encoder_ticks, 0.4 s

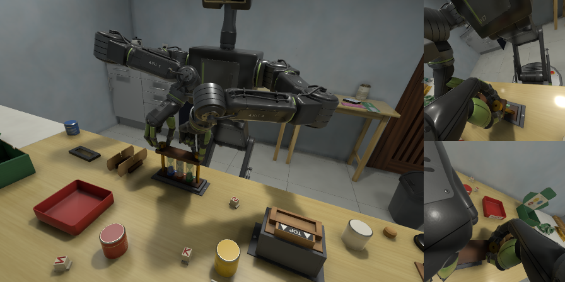R joints 104 19 -102 118 69 -101 129, 424 -64 133, -1 -1 -100, 84 -54 0, 21, tips 15 28 125, 24 63 126, 6 64 126, -10 40 66, -22 39 59. L joints 86 28 -82 83 123 -91 -82, 428 67 135, -1 0 -100, 75 66 -1, 21, tips 15 -29 125, 24 -65 126, 6 -65 126, -10 -40 66, -21 -39 59. Torso joints 365. Base. Camera 913 278 466, -83 -29 -48, -37 93 7
3226,2269,883,3389,2838,895,3513,21,15,28,125,24,63,126,6,64,126,-10,40,66,-22,39,59,3023,2365,1116,2987,3443,1010,1111,21,15,-29,125,24,-65,126,6,-65,126,-10,-40,66,-21,-39,59,365,0,0,2048

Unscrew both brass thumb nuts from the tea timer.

3236,2292,872,3416,2810,940,3451,3,16,42,120,22,55,123,6,56,123,-10,40,61,-20,39,55,3019,2393,1119,3023,3432,1060,1182,4,16,-41,120,23,-56,123,6,-57,123,-10,-40,61,-21,-39,56,366,0,0,2048
